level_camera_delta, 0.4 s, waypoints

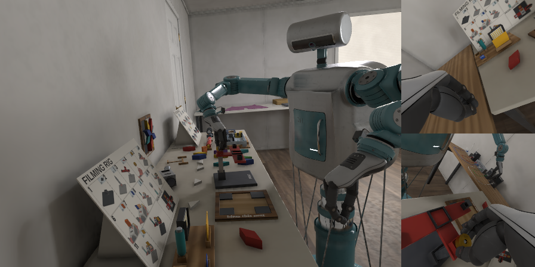R 62 287 1128, -2 100 1, 33 1 -95, 23, tips 15 28 124, 24 65 125, 6 66 125. L 275 300 507, 0 100 0, 97 0 25, 0, tips 14 -44 124, 24 -51 125, 6 -53 125. Base. Camera 454, -2 19 98, 100 8 0

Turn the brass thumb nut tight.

R500500499498572499485t503527490i497486495m500488495 L500500500t501497499i500502500m500502500 B500500500
